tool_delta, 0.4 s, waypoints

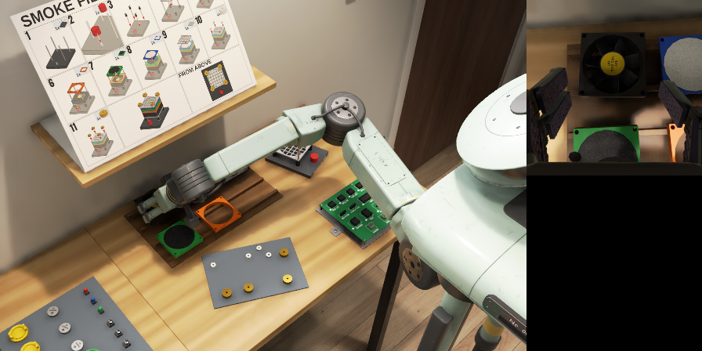R -233 1095 974, -38 80 45, 79 3 61, 93. Base. Camera 1164, 0 71 70, 100 -1 0

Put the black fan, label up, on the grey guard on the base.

R522498514500500500500
